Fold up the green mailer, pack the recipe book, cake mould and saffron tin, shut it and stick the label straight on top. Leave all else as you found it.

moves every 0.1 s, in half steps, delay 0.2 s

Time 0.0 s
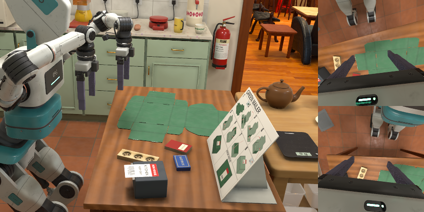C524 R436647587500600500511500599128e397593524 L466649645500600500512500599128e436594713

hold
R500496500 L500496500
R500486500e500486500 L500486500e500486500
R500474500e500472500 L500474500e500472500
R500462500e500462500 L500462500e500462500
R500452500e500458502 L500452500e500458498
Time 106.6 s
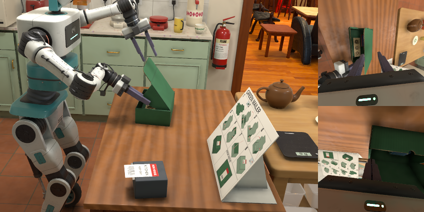C524 R497673649586550489514499599002e432629582 L497629677545589495590456502051e463582755

hold
hold
L500538494496498500500
L488556496498498504500e504520506
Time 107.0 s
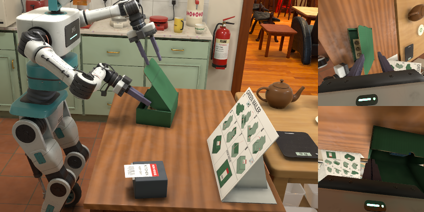C524 R498673647586550485517500598002e433629583 L501631674542591496590458488052e463583750

L488568494498498510500
L496570492498496514500
L506570492498496514500
L508566498500496516485
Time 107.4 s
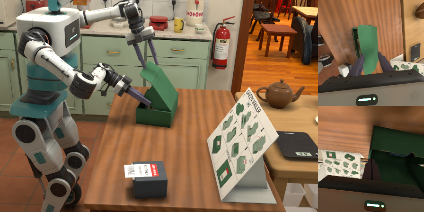C524 R498673647585550485517500598002e433629583 L496638675535594497593465486053e464586751

L514560500500498512500
L522556498500498506464
L528544498498498490500
L528532500496498474500
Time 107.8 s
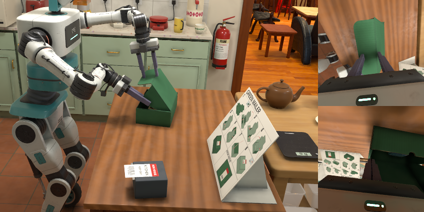C524 R498673648586550486516501599002e433629583 L497651673522598497597478487052e465593748

L522524502496498470500
L520520502496498472492e500502514
L516518504498498484500e500502508
L508516504498496496538e500504506
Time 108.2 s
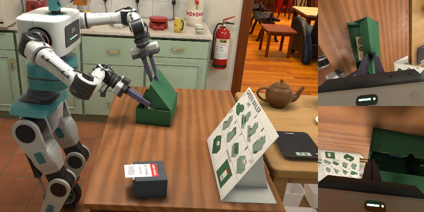C524 R497674648586550486516501599002e433630583 L502653672537593495592463488018e466594749

hold
L506514506500498500500
hold
hold
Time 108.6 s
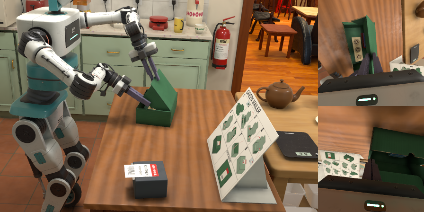C524 R497674648585551486516501599002e433629583 L504654672544590494589456489014e465593750

hold
L498504502500498504500
L484506504504498526500
L472508504506500546500
